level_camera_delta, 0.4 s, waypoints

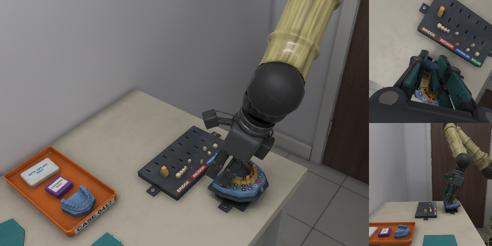R 44 553 526, -34 93 16, 43 0 90, 21. Base. Camera 635, -4 63 77, 100 6 0

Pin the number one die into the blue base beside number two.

R493473502500491500500 B500500500
